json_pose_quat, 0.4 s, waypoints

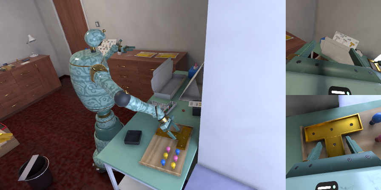R 452 -574 37, 45 -41 -79, -67 -74 0, 78. L 462 409 396, 90 -44 -7, -44 -90 7, 110. Base. Camera 81 -1339 882, 20 83 -52, 95 -30 -13
{"right": {"position": [0.452, -0.574, 0.037], "rotation": [0.118, 0.882, -0.342, 0.303], "gripper": 0.078}, "left": {"position": [0.462, 0.409, 0.396], "rotation": [0.179, 0.719, -0.139, 0.657], "gripper": 0.110}, "base": [0.000, 0.000, 0.000]}

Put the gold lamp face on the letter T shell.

{"right": {"position": [0.455, -0.576, 0.028], "rotation": [0.119, 0.883, -0.339, 0.301]}, "left": {"position": [0.462, 0.409, 0.397], "rotation": [0.178, 0.718, -0.139, 0.658]}}
